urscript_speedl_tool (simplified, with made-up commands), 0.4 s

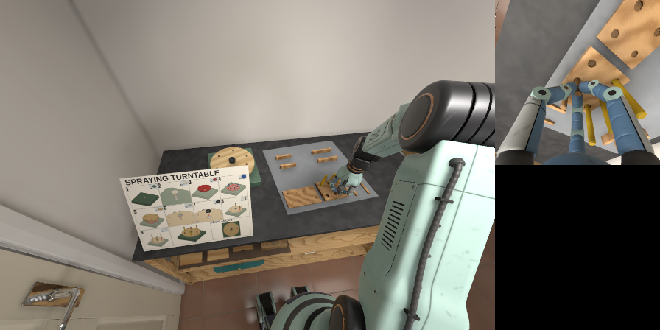R 413 632 416, 1 100 1, -31 0 95, 6, tips 0 -10 146, 10 6 146, -10 6 145. Base. Camera 692, 0 74 67, 100 0 0

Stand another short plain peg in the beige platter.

speedl(in_tool([0.013, 0.012, -0.151, 0.00, 0.00, 0.00]), a=5)
rq_move(255)
set_thumb([0.000, 0.000, 0.000])
set_index([0.000, 0.000, 0.000])
set_middle([0.000, 0.000, 0.000])
set_base([0.000, 0.000, 0.000])
